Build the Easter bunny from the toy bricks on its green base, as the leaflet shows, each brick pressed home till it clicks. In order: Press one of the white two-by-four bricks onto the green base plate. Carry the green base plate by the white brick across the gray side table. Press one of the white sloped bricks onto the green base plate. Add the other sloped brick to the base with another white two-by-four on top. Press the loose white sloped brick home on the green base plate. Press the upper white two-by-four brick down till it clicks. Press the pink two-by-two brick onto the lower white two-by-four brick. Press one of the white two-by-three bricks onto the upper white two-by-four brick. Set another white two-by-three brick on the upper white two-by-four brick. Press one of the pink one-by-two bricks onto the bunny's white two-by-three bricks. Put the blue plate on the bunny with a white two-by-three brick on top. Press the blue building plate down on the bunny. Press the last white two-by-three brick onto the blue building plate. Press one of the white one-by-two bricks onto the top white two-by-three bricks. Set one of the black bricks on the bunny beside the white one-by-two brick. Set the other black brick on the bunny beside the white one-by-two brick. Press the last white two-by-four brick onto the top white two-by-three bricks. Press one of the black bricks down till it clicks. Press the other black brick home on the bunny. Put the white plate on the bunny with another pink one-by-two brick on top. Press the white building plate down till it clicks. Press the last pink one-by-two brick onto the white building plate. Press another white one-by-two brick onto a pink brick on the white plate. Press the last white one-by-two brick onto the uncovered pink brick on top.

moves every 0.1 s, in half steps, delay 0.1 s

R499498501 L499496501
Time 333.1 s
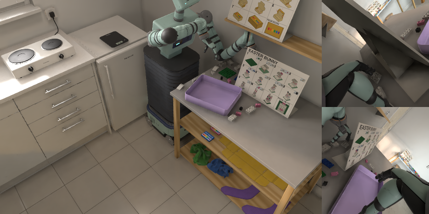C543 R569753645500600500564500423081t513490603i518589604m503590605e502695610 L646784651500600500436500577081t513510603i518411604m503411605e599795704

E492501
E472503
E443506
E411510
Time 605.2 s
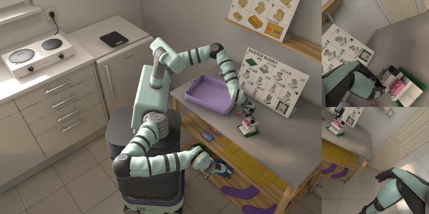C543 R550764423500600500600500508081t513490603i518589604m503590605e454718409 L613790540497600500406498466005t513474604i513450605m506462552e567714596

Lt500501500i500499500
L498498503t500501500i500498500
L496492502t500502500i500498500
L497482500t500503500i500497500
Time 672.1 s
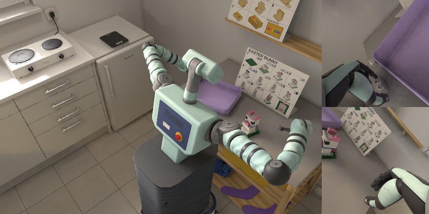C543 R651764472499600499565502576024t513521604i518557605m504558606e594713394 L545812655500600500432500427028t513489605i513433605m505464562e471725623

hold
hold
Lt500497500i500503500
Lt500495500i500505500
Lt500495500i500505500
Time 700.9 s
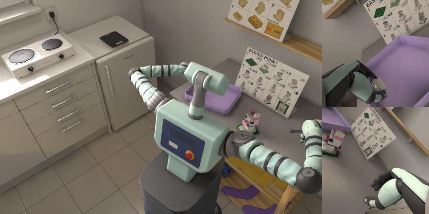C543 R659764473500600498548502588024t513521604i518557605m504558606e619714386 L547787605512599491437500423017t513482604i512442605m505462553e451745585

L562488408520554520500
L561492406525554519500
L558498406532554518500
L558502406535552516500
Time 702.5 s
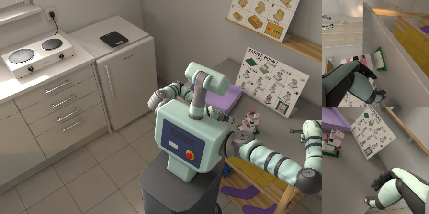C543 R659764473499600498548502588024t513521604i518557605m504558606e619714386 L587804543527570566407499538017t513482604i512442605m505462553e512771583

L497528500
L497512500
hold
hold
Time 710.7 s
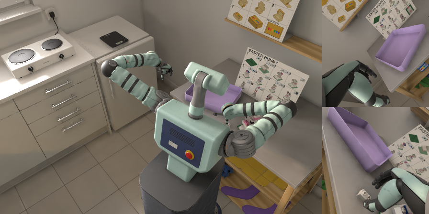C543 R587805544500600500541500591038t512514604i518564605m504564606e638731491 L497764604500600500424500435034t513492604i513429605m505463562e426700542

R502522496501498502500t500505500i500495500
R501528494t500504500i500495500m500494500e500520500
R501524494t500504500i500495500m500494500
R500514497t500504500i500495500m500494500
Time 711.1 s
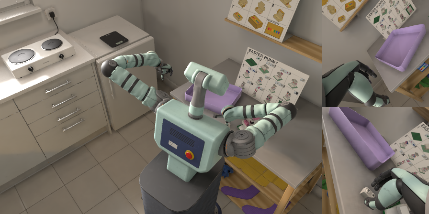C543 R587810544500600500540500592027t513519604i518559605m504558606e638735491 L497764604500600500424500435034t513492604i513429605m505463562e426700542

R500506497t500504500i500495500m500494500
R500500497t500504500i500495500m500494500
Rt500504500i500495500m500494500
Rt500504500i500495500m500494500
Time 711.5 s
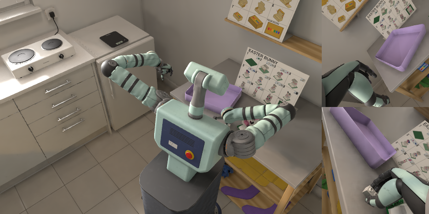C543 R587812544500600500540500592016t513523604i518553605m504551606e638737492 L497764604500600500424500435034t513492604i513429605m505463562e426700542

Rt500499500i500494500m500499499
Rt500504499i500498499m500498498
R500496497t501510497i500497498m500497498
R500486497t501514496i500495497m500496498
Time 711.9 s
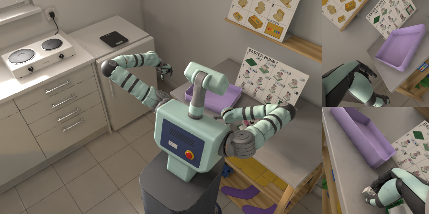C543 R587812544500600500540500592013t513523605i518549606m504548605e638737491 L497764604500600500424500435034t513492604i513429605m505463562e426700542

R503470498500498500500
R511446501500490500500
R524426504500482500500i499494498
R540412509500470500500
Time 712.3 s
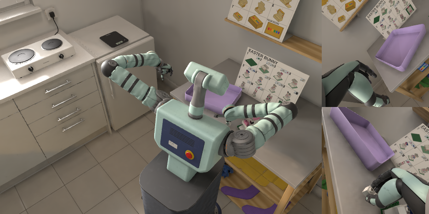C543 R588806544500600500537500593011t513525604i518549605m504548605e640731489 L497764604500600500424500435034t513492604i513429605m505463562e426700542

R553402512500460500500
R558400513500456500500
R561402513500454500500
R563406509500450500500
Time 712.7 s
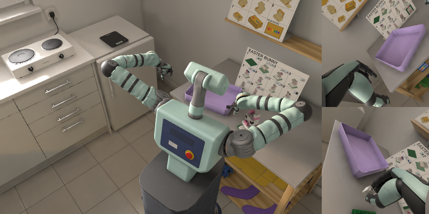C543 R599786547500600500510500600011t513525604i517550605m504548605e646718473 L497764604500600500424500435034t513492604i513429605m505463562e426700542

R563418499500450500500
R559448481500454500500
R552482469501458502500
R536514472498470501500
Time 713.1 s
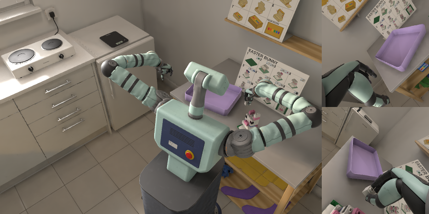C543 R612769546500600500473500596011t513525604i517550605m504548605e649712458 L497764604500600500424500435034t513492604i513429605m505463562e426700542

R521534481497484500500
R508532491
R499520496
R498508497
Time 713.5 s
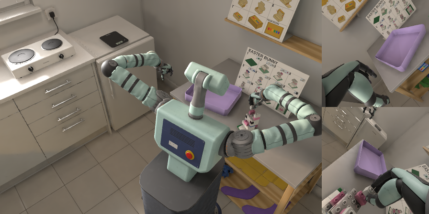C543 R618774542500600500459500591011t513525604i517550605m504548605e651718453 L497764604500600500424500435034t513492604i513429605m505463562e426700542

hold
hold
R500504497504498499500
R502510496506496498500
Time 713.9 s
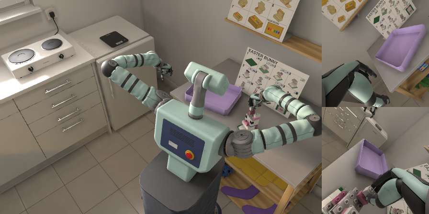C543 R618776542500600499459501591011t513525604i517550605m504548605e651718454 L497764604500600500424500435034t513492604i513429605m505463562e426700542

R502510496506498498500
R502506496
R500502497
hold
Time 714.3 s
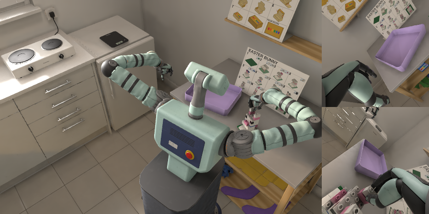C543 R618778542501600503457498590011t513525604i517550605m504548605e652720452 L497764604500600500424500435034t513492604i513429605m505463562e426700542

hold
R500504497t500514496i500491497m500495498
R500508497t501524491i499485494m500491497
R500510497t503531485i499480490m501488494
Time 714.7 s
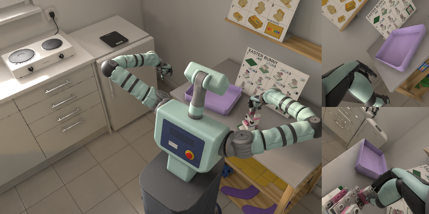C543 R618779542501600503458498590011t513525604i518549605m503548605e652720452 L497764604500600500424500435034t513492604i513429605m505463562e426700542

R500510497t503531485
R500510497t503531485i500480490
R500508497
R500502497
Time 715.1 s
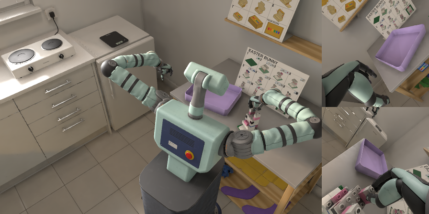C543 R618779542501600504458497591009t513527604i517549605m505548605e652721453 L497764604500600500424500435034t513492604i513429605m505463562e426700542

R500498497
R500498497500498500500
hold
hold
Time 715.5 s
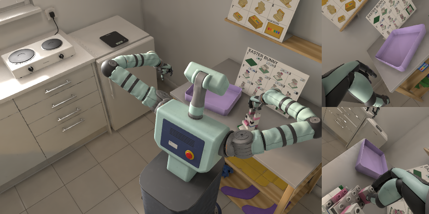C543 R618779542501600503457498590009t513526604i517549605m505548605e652721453 L497764604500600500424500435034t513492604i513429605m505463562e426700542

Rt501524490i500485493m499491496
Rt500509498i500495498m499497499
Rt500499500i500501500m500501500
R499498498t500499500
R499486498t500498500i500501500m501501500
R502468496500502500500t500498500i500502500m501502500e496480498
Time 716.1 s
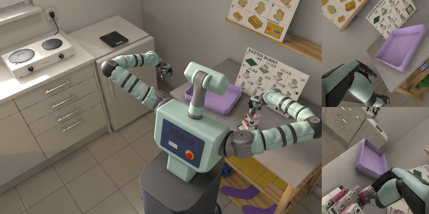C543 R618779542501600503457498590014t513524604i517551605m505550606e652721453 L497764604500600500424500435034t513492604i513429605m505463562e426700542

R515442496498508501500t500495500i500506500m501507500
R529422495497516502500t500491500i500512500m500510499
R549416494496528501500t500487500i500516500m499513499
R563422493496534501500t500484500i500518500m499515500
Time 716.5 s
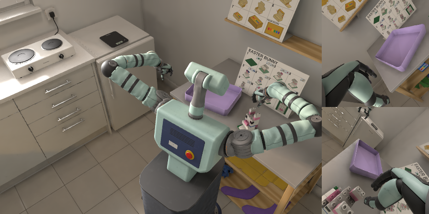C543 R623766542501600501466499594029t513518605i517560605m506558605e651715450 L497764604500600500424500435034t513492604i513429605m505463562e426701542

R555440492498528501500m499514500
R535462496500518500500m499511500
R518480496500510500500m499506500
Ri501501500m499503500
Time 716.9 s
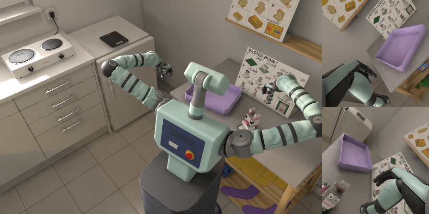C543 R633754541500600500484500599058t513504605i517575605m504574605e649710445 L497764604500600500424500435034t513492604i513429605m505463562e426701542

R499498498
hold
hold
hold
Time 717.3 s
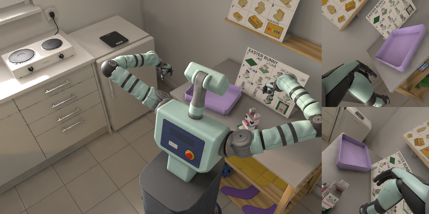C543 R634754541500600500484500599060t513503604i518575605m504576605e649710445 L497764604500600500424500435034t513492604i513429605m505463562e426701542

hold
hold
hold
hold
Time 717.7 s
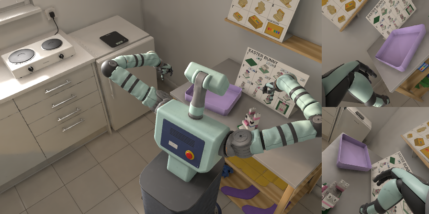C543 R634754541500600500484500599060t513503604i518575605m504576605e649710445 L497764604500600500424500435034t513492604i513429605m505463562e426701542

hold
hold
hold
hold
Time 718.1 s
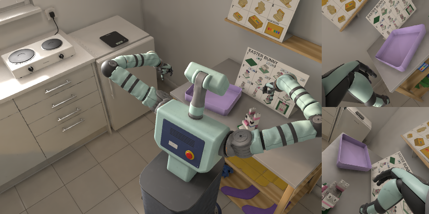C543 R634754541500600500484500599060t513503604i518575605m504576605e649710445 L497764604500600500424500435034t513492604i513429605m505463562e426701542

done
